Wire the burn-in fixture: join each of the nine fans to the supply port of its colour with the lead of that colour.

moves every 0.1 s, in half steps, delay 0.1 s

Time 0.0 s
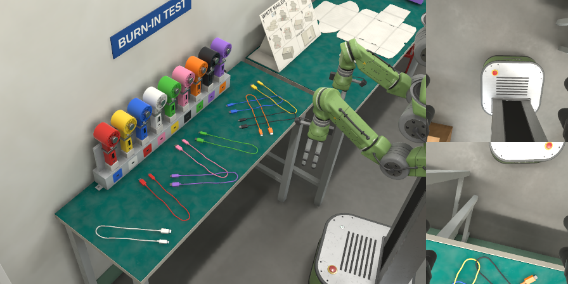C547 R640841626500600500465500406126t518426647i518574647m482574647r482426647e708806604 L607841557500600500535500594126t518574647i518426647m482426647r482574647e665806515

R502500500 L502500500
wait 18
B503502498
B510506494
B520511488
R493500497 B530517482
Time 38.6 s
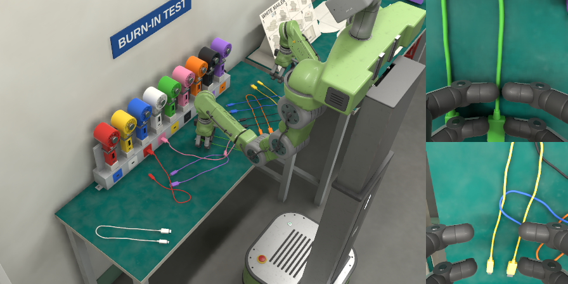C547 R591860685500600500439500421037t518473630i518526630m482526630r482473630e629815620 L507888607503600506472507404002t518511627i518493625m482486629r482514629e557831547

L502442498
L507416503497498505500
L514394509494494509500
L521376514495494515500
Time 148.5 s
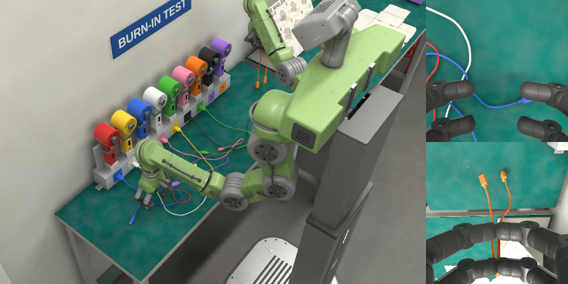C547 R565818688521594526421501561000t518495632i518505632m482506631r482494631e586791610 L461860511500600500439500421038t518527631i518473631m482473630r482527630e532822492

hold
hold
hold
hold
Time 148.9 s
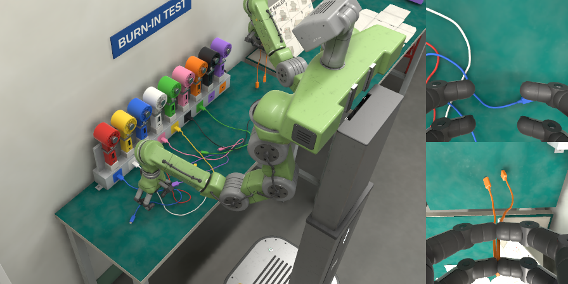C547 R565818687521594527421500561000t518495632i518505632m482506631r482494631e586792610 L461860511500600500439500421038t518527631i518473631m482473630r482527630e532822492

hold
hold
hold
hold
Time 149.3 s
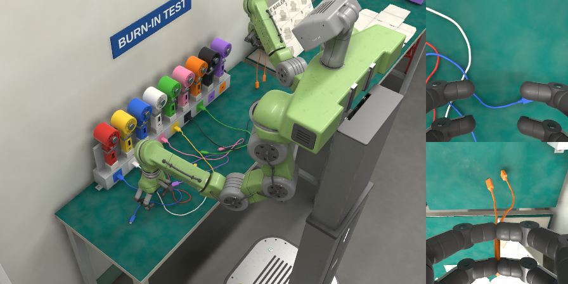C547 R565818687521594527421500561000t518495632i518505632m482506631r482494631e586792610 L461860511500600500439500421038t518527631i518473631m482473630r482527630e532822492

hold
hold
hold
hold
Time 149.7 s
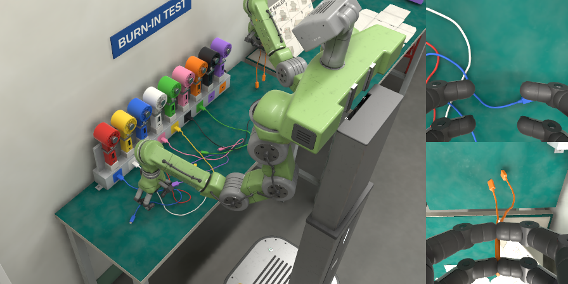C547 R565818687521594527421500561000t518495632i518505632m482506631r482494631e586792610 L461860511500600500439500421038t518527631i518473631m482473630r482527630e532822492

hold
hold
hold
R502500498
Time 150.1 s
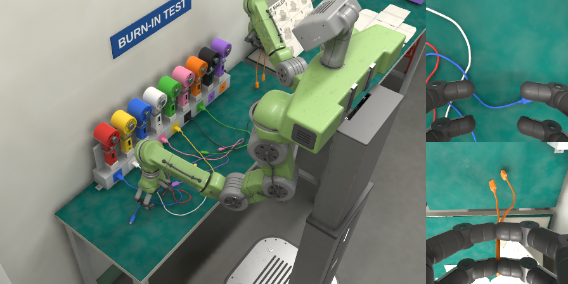C547 R565818687521594527421500561000t518495632i518505632m482506631r482494631e586792610 L461860511500600500439500421038t518527631i518473631m482473630r482527630e532822492

hold
hold
hold
hold
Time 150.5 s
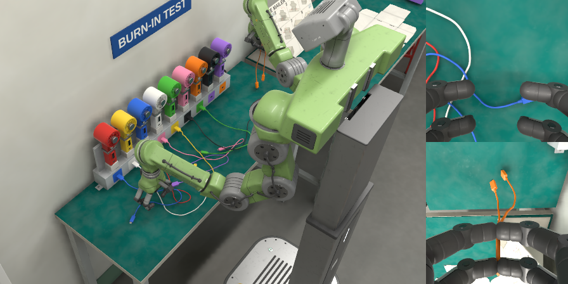C547 R565818687521594527421500561000t518495632i518505632m482506631r482494631e586792610 L461860511500600500439500421038t518527631i518473631m482473630r482527630e532822492

hold
hold
hold
hold
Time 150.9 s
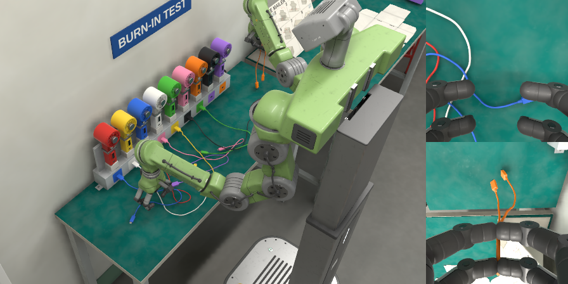C547 R565818687521594527421500561000t518495632i518505632m482506631r482494631e586792610 L461860511500600500439500421038t518527631i518473631m482473630r482527630e532822492

hold
hold
hold
R493502493500500502500
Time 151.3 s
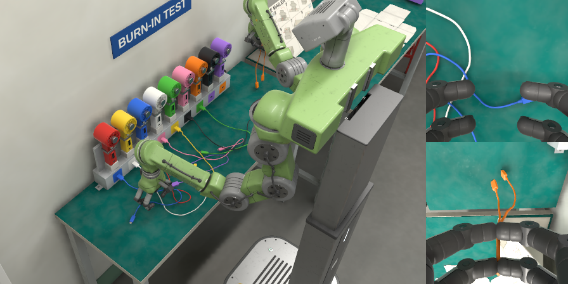C547 R565818687521594527421500561000t518495632i518505632m482506631r482494631e586792610 L461860511500600500439500421038t518527631i518473631m482473630r482527630e532822492

R481508487498500502500
R465520478495500505500
R454532474491500508500
R471550487489500508500
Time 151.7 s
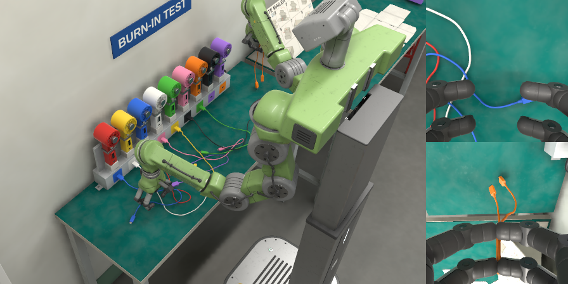C547 R561820685519595525421500561000t518495632i518505632m482506631r482494631e585793609 L462860511500600500439500421038t518527631i518473631m482473630r482527630e532822492

R502562508488500511500
R535564522484500511500
R557558521484500513500
R567556507484500513500
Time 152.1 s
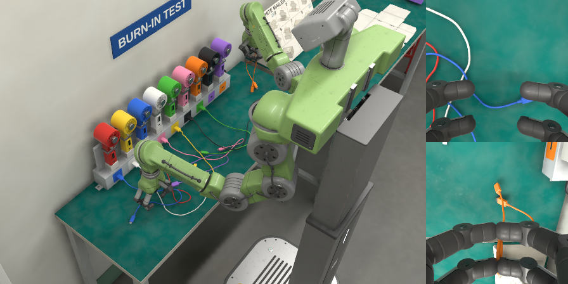C547 R559832686513598516421500561000t518495632i518505632m482506631r482494631e586798612 L461860511500600500439500421038t518527631i518473631m482473630r482527630e532822492

R565556489486500513500
R560556474486500511500
R554558465486500511500
R550562462488500511500
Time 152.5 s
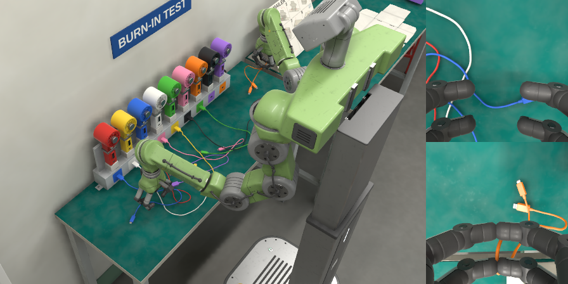C547 R572845684503600505421500561000t518495632i518505632m482506631r482494631e595805612 L462860511500600500439500421038t518527631i518473631m482473630r482527630e532822492

R550564462491500508500
R548566462494500503500e527534462
R546568463e522534457
R541570461
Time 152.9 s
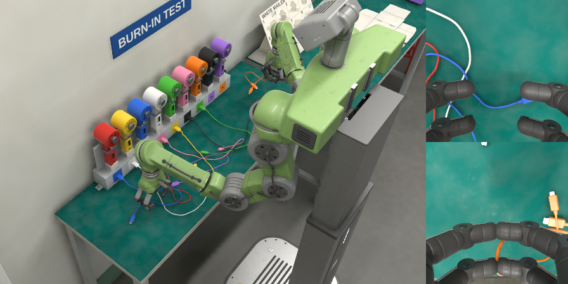C547 R582859676497600498421499561000t518495632i518505632m482506631r482494631e602813604 L462860511500600500439500421038t518527631i518473631m482473630r482527630e532822492

R541570461
R540572464
R538574466
R533564471
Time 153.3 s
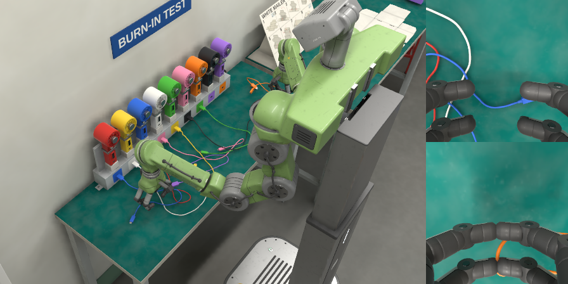C547 R592876668498600498421500561000t518495632i518505632m482506631r482494631e607822593 L461860511500600500439500421038t518527631i518473631m482473630r482527630e532822492

R528552476
R519534484500500500500
R512520489m500491495r500509495
R505512495t500501497i500496496m500498497r500502497
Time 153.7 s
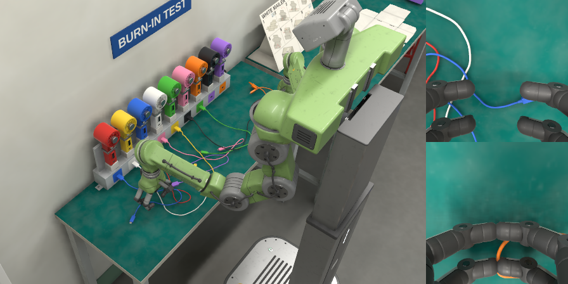C547 R597886664498600498421499561000t518495632i518505632m482506631r482494631e608826589 L461860511500600500439500421038t518527631i518473631m482473630r482527630e532822492

R501510496t500488499i500511498m500511499r500489499
Rt500480500i500521499m500520500r500481500
Rt500481501i500521500m500520501r500480501
R502496500r500487501
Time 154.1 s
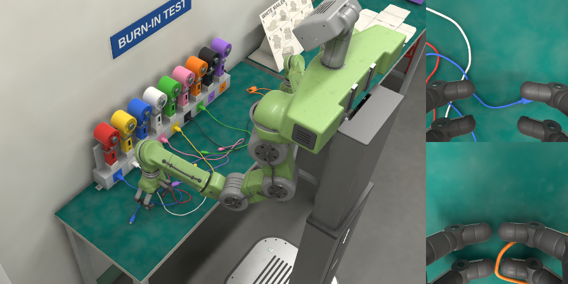C547 R597888663498600498421500561013t518484631i518513630m482514630r482485630e609826588 L461860511500600500439500421038t518527631i518473631m482473630r482527630e532822492

R502494500i500506500m500506500
R502480498t500493503i500498499m500498499r500502499
R500464498t500496503i500494498m500494498r500506498
R500450498t500499498i500501500m500500501r500499500
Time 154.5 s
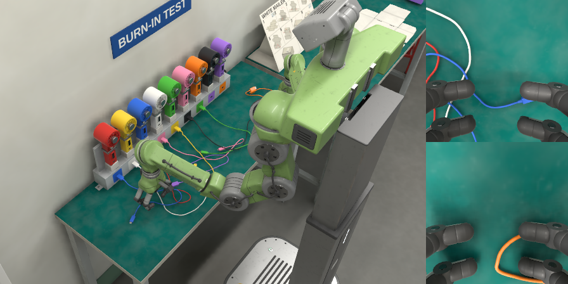C547 R597885663498600498421500561039t518470633i518525630m482526630r482474630e609825588 L461860511500600500439500421038t518527631i518473631m482473630r482527630e532822492

R500440500t500503497m500502501r500497501
R502428500
R502426498t500503499
R502448498t500502500m500501500
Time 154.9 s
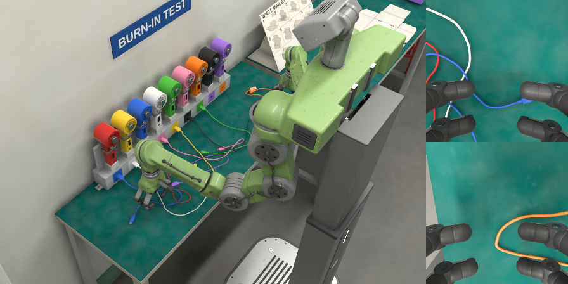C547 R597874663498600498421499561039t518471631i518526630m482526631r482473631e608822589 L461860511500600500439500421038t518527631i518473631m482473630r482527630e532822492

hold
hold
hold
R489504525500496500500
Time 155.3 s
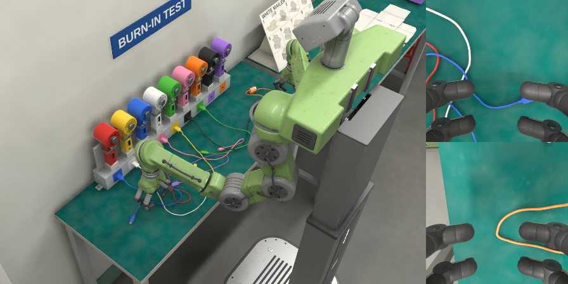C547 R597867663498600498421500561038t518473631i518527630m482527631r482473631e608820590 L461860511500600500439500421038t518527631i518473631m482473630r482527630e532822492

R479508547500486500500
R475508552500460500500
R480506543500434500500
R483504536500420500500
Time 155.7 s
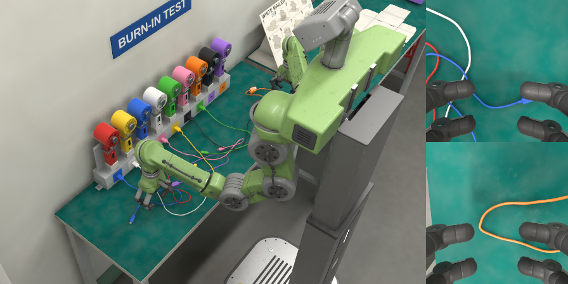C547 R594869671498600497413500550038t518473631i518527630m482527631r482473631e606818598 L461860511500600500439500421038t518527631i518473631m482473630r482527630e532822492

R484504532500416502500
R485504529502416502500
R487502527502418502500e489476527 Le498502500
R487502527502418500500
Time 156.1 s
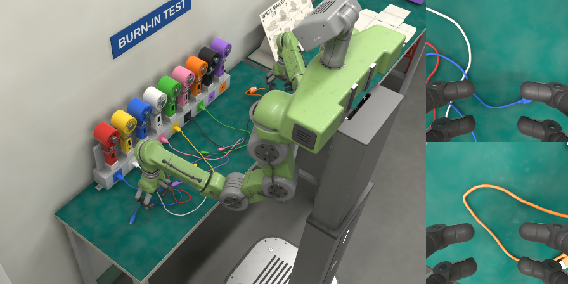C547 R590871679500600496401500484038t518473631i518527630m482527631r482473631e604813607 L462860511500600500439500421038t518527631i518473631m482473630r482527630e532822492

R487502527500418500500
R485504527500418500500
R485504527502418500500
R485506529502418500500
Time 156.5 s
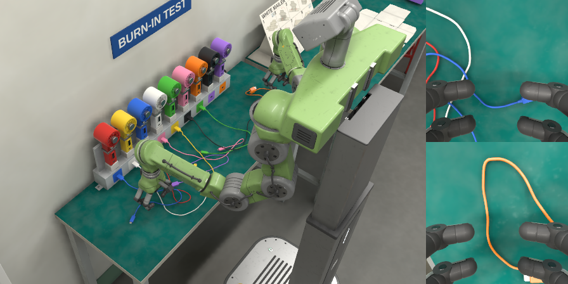C547 R586872686503600497428500431038t518473631i518527630m482527631r482473631e601809613 L461860511500600500439500421038t518527631i518473631m482473630r482527630e532822492

R484504532500420502500
R484502532500434502500
R485502529502454500500
R491500518502478500500
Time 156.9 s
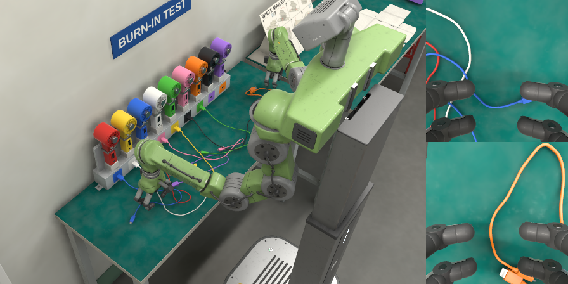C547 R584873692503600498468499405038t518473631i518527630m482527631r482473631e599805618 L461860511500600500439500421038t518527631i518473631m482473630r482527630e532822492

hold
hold
hold
R502498498500500500500
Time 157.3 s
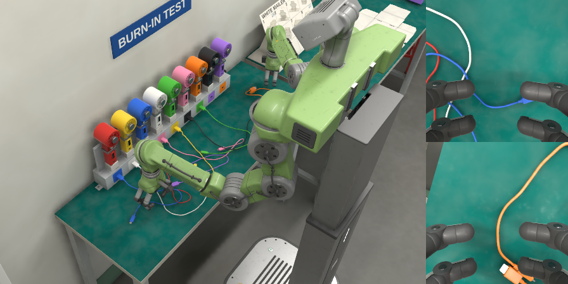C547 R582873694504600499478500402038t518473631i518527630m482527631r482473631e598804620 L462860511500600500439500421038t518527631i518473631m482473630r482527630e532822492

R502500498t500503500i500498500m500497500r500503500
R502510498t500505500i500495500m500495500r500505500
R502524498m500495500r500505500
R502536498t500503500i500495500m500495500r500505500
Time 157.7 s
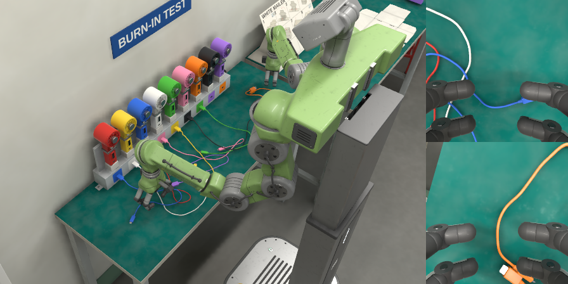C547 R582875694504600499478500402031t518477631i518524630m482524631r482476631e598805620 L461860511500600500439500421038t518527631i518473631m482473630r482527630e532822492

R502544498t500502500i500495500m500495500r500505500
R502540498t500502500r500504500
R502532498t500503500i500496501m500496500r500504500
R500524498t500503500
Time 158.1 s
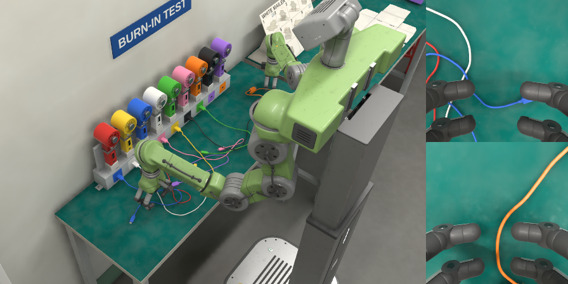C547 R583883694504600498478499402024t518479631i518520630m482519631r482481631e598806621 L461860511500600500439500421038t518527631i518473631m482473630r482527630e532822492

R500522498t500499500i500499500m500499500r500501500
R500516498t500501498i500496498m500496498r500504498
R502510498t500502500i500499500m500499500r500501500
Rt500502499i500497499m500498499r500502499
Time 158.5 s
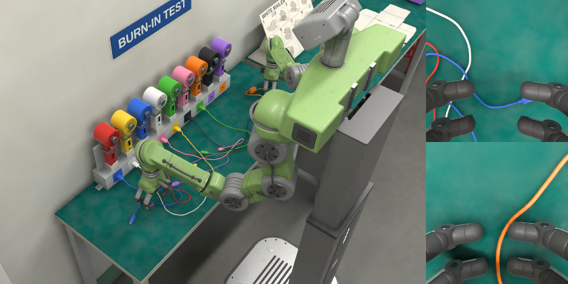C547 R582888695504600499478500402019t518481630i518516630m482516630r482484630e598807622 L462860511500600500439500421038t518527631i518473631m482473630r482527630e532822492

Rt500503499i500495498m500495498r500505498
Rt500501500i500501500m500502501r500499501
Rt500504501i500496501m500497502r500503502
Rt500504501m500497502r500503502
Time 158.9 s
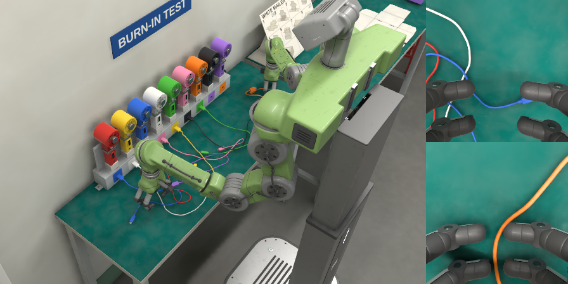C547 R582888694503600499478500402014t518484630i518514629m482514629r482486629e598807622 L461860511500600500439500421038t518527631i518473631m482473630r482527630e532822492

R502502498t500504501i500496501
R502504498500500500500t500504500i500495500m500495500r500505500
Rt500504500i500495500m500495500r500505500
Rt500504500i500495500
